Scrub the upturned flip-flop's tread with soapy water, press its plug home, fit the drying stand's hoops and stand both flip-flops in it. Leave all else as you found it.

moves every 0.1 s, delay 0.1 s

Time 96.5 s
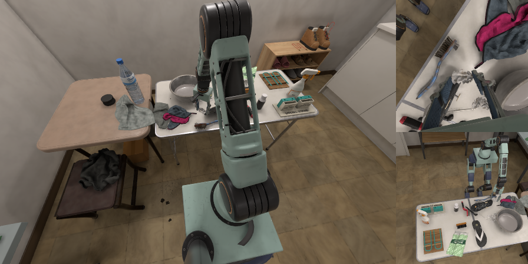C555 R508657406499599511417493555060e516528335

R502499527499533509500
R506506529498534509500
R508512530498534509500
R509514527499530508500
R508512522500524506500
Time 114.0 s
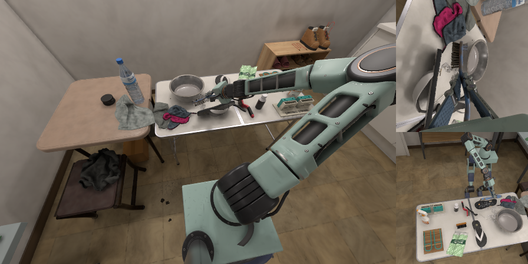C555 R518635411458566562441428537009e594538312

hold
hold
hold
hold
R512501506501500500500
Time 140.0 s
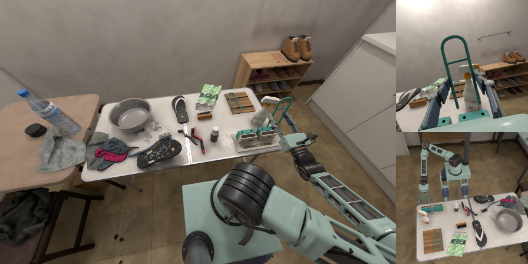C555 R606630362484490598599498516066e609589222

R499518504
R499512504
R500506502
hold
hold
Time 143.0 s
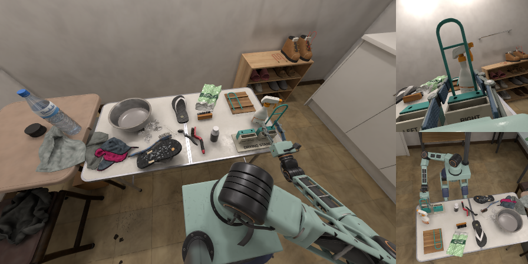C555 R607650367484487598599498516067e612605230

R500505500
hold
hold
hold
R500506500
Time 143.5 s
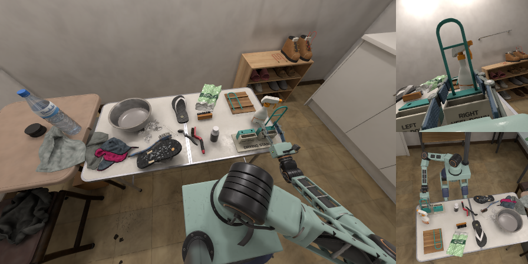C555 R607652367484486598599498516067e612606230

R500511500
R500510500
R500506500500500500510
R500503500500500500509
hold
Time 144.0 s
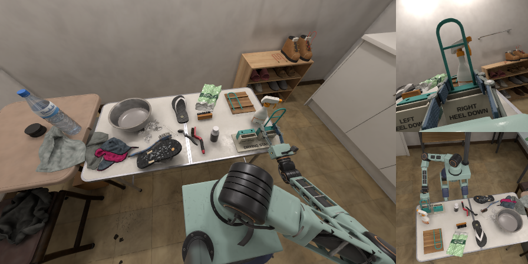C555 R607656367484486598599499516069e612609232

hold
R500499500
R500492500
R500486500
R500490500
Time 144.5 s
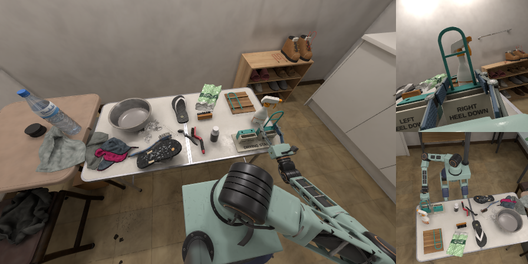C555 R607653367484486598599499516076e612606231

hold
R501500500
hold
R500500500
hold
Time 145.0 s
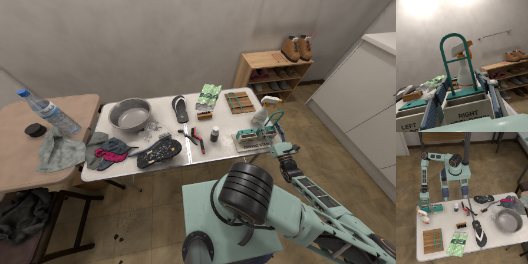C555 R607652367484486598599499516076e612606231

R500500500500500500510
hold
hold
hold
R500500498
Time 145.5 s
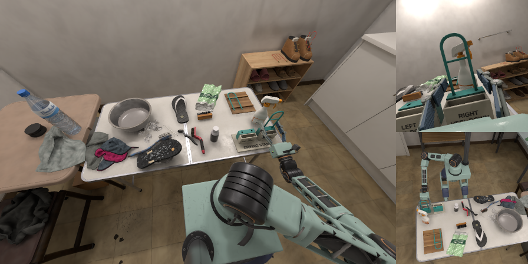C555 R607652367484486598599499516086e612606231

R502502489
R504503479499500500500
R511501473498500499500
R518498475495500499500
R530490489490500499500e504459497
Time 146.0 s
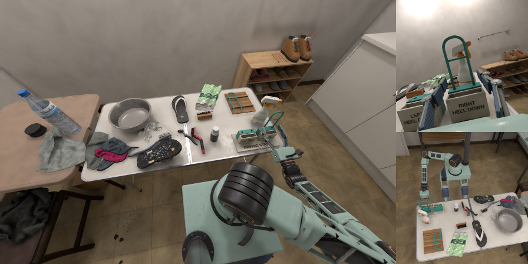C555 R611652358484488598599498516086e611598226

R540484504485501498500
R544481515482502496500
R546481520480502495500
R545482526478502495500
R543484531478503494500
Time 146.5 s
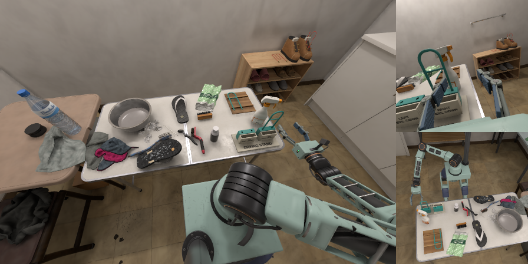C555 R632643363486520597599497515086e615565240

R537485536478504493500
R532486540477504492500
R524487546477504492500
R516488550478504492500
R505491551480505492500
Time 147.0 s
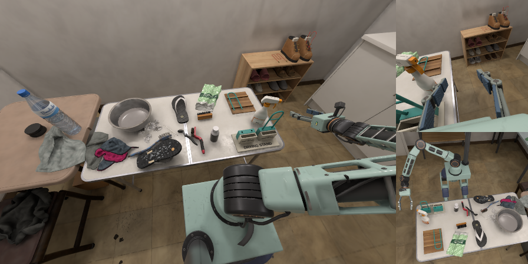C555 R648635385495559581599490513086e607537280

R497493550482505493500e462480574
R487495549483504494500e459488570
R480498548484504495500e455495568
R471500546485504496500e453501562
R466503541486503497500
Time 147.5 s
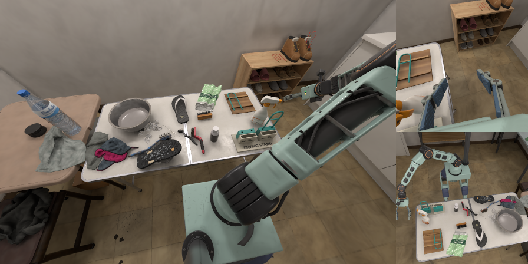C555 R642632412507581558598484510086e585532317

R462506536488502498500
R459507532489502499500
R455509529489502500500
R453510525490501501500
R450511521491501502500
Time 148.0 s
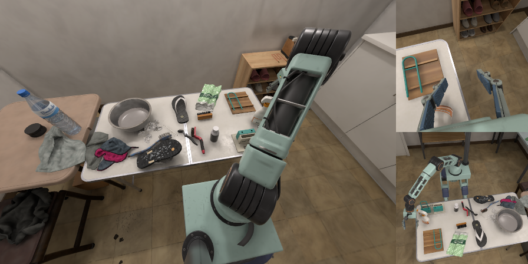C555 R619635430510592538598485511086e564540338

R450512516492500502500
R448513511493499503500
R448514507493499504500
R448514502493498505500
R447515500493498505500
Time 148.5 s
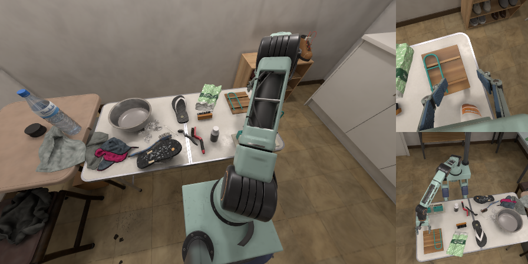C555 R591642437505597524599492513086e551545346

R456513499494498505500
R467510498495498504500
R479506498
R488502499499499501500
R496501500499500501500
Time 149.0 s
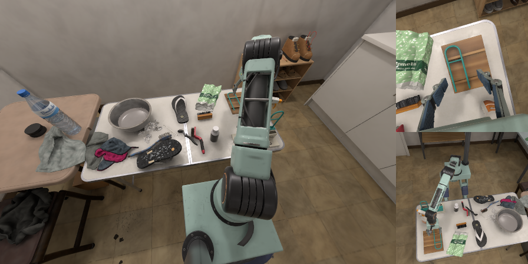C555 R573647436498599516599499517086e546547348

hold
hold
hold
R499509500
R497520500500500500497
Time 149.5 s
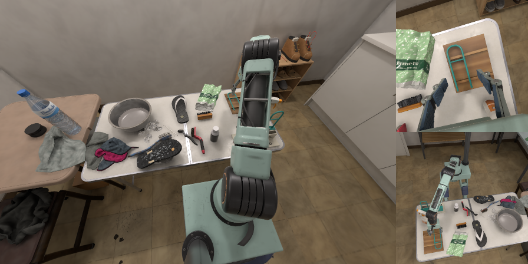C555 R572648436497599515599500517086e546548348

R495531500
R495535500500500500494
R495535500
R496532500e503515504
R497526500
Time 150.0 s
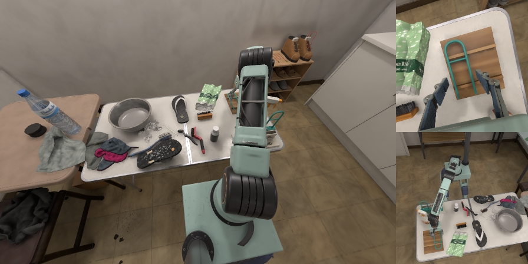C555 R570665436497599515599500517080e546557352

R499518500
R500510500
R500506500
hold
hold
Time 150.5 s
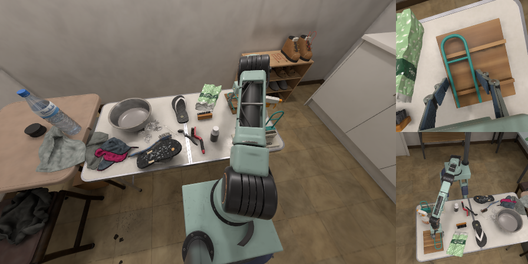C555 R569672436497599515599500517080e546561353

R500500500501500500484
hold
R500500500500500500500
hold
hold
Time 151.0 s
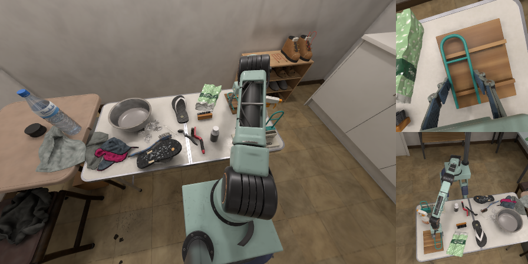C555 R569672436497599516599500517066e546560353

hold
R500489500
R500476499
R497465495498499503500
R493461488496498506500
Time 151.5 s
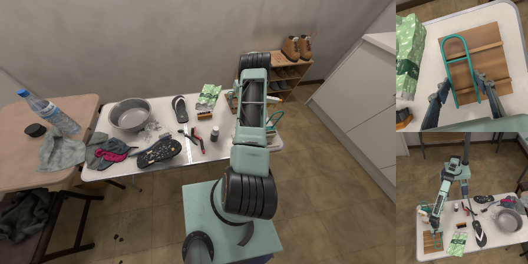C555 R569666435497599515599501517066e546555351

R488462478494496512500
R481465468493495518500
R480470462496495522500
R478473458500495524500
R478475456506496524500
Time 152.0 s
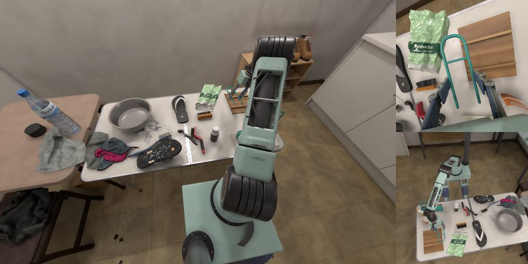C555 R562648422472596507594526523066e554543344

R479479457511497524500
R482481459516498523500
R486484464520500520500
R489486467523502517500
R494488470524504514500
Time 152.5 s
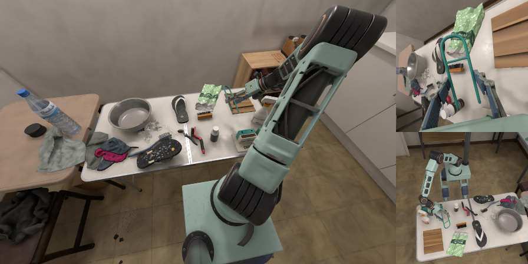C555 R551636399434570529574554540066e575525318

R499490473525506511500
R504492475526507508500
R508493476527508506500
R512494477527510504500
R516495477526512501500e540526461
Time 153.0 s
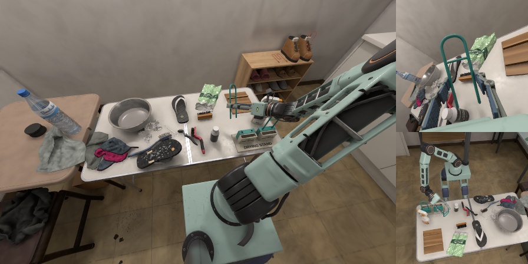C555 R554631385433535565574541554066e595529297

R519496476525514499500
R522497474524515497500
R525498472523517496500
R526499469521519495500
R526501465519520494500
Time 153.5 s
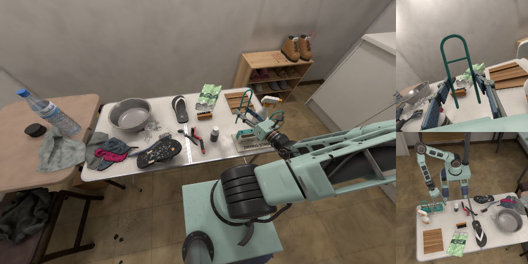C555 R566629371458502591590515541066e614549275

R521504468515519493500
R517509472512517494500
R510515485507510497500
R503517498
R499514504
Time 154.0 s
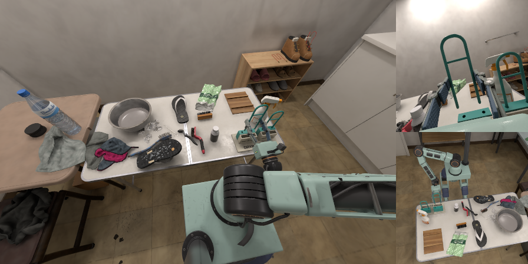C555 R576633357484485598599501516066e620567262

R499507503
R500503501
hold
hold
R500500500500500499500
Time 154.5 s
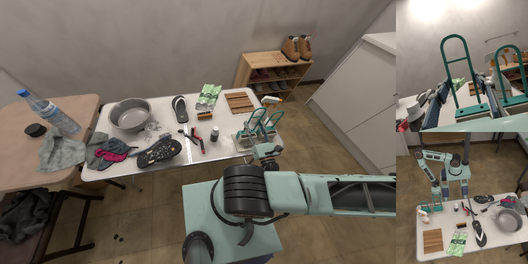C555 R576637358484485597599501516066e621571263

hold
hold
R500505506500499500500
R501511511
R501513509
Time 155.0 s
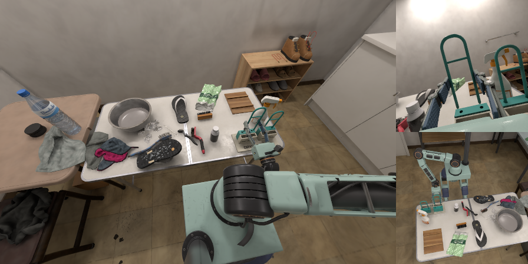C555 R576638360483485597599500517066e621573265

R500511503
R500512500500500499500
R499514500
R500519500
R500523500
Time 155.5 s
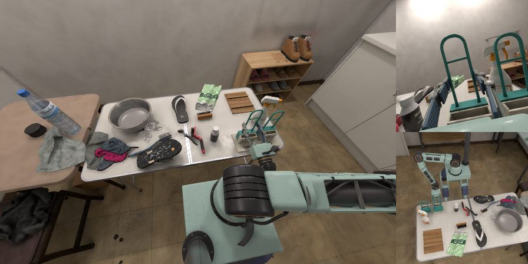C555 R576646361483484597598499517066e622581267

R500518500e501518500
R500511500e500511498
hold
hold
R500503500
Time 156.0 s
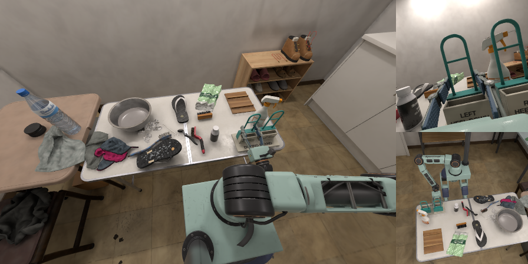C555 R576651362483484597598499517066e622586267

hold
R500503500499500500520
hold
hold
hold
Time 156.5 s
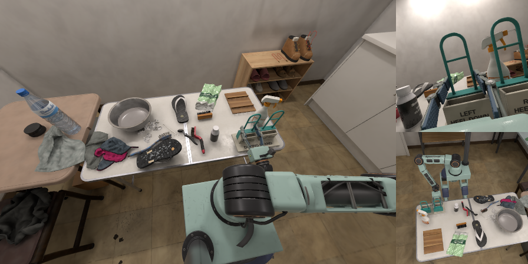C555 R576652361483484597598499517074e622586266

hold
hold
R500500499
R501499493
R503499485
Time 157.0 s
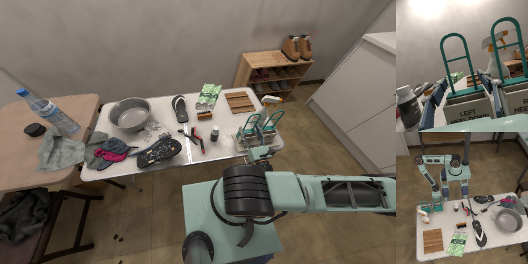C555 R576652361483485597598499517086e622586266

R505498477
R505498473
R504498476
R503498483
R502499490
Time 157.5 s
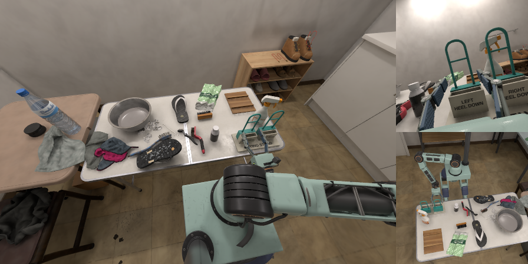C555 R578651349483485597599499517086e621582259

R501500495
hold
hold
R500500500
hold
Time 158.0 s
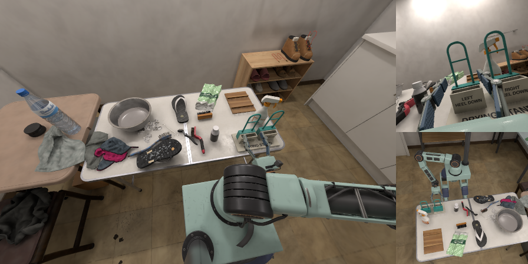C555 R579651347483485597598499517086e621582258

hold
hold
hold
B500504500
B499511500
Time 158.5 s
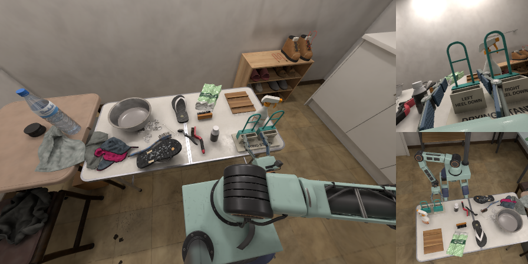C555 R579651347483485597598499517086e621582258

B497520500
B496526500
B496530500
B497531500
B497530500
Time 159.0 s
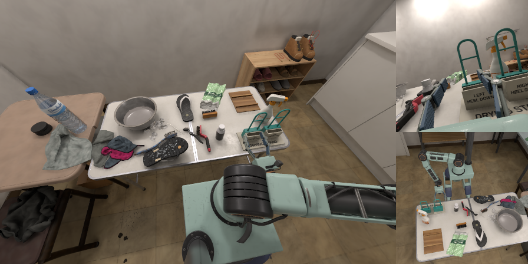C555 R578651347483485597598499517086e620582258

B497527500
B497521500
B498514500
hold
hold
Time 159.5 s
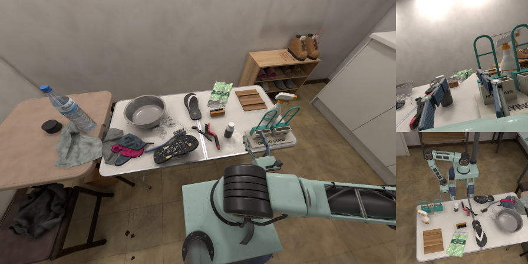C555 R579650347483485597599499517086e622582258

hold
hold
hold
R493494500501495493497
R486488501502490485491
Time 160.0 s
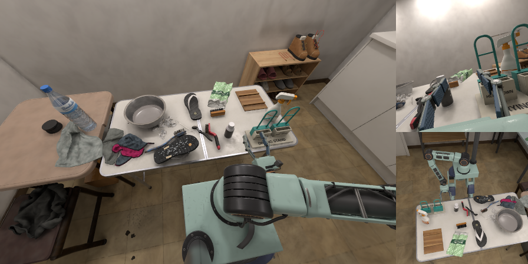C555 R578650347482485597598498518086e621580259

R480484502504486478500
R475483502506482473491
R473485502508481472500
R473487503510481473495
R472490503512480474500
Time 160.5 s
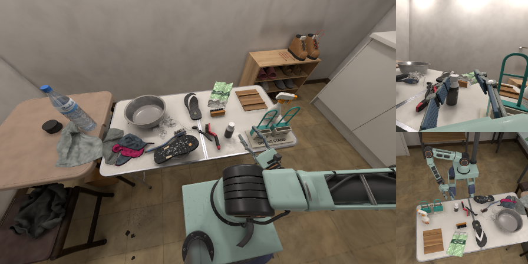C555 R565642348448491585578453542070e619563270

R472494502514480474494
R471498501516480475500
R469501499516480476493
R467504498517480477500
R465507496518478478497
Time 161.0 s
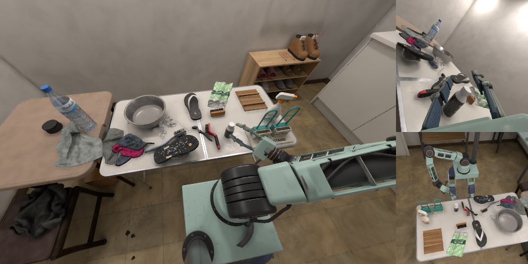C555 R549640348419503559528414543054e614554283

R463511493519478480500
R461515490519477481500
R459518487519477483500
R457520485519477484500
R464518485515481488500
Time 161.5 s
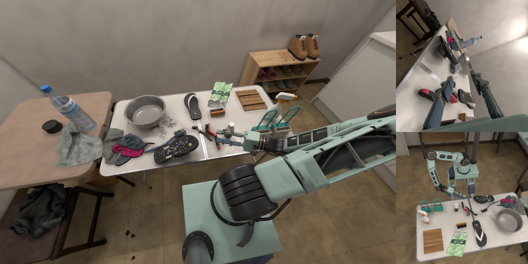C555 R527648343405520525482402509052e610553298

R473514487510486492500
R483509492506491495500
R491504496503495497500
R497501498
hold
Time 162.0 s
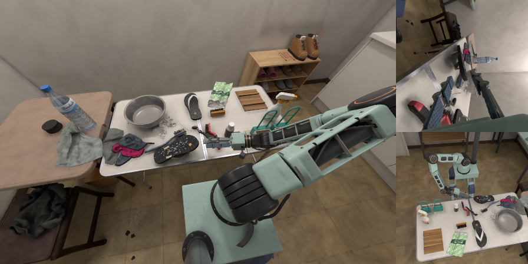C555 R516653338405528509471405490052e608554304

hold
hold
R492501501
R484502502500500500497
R479504503
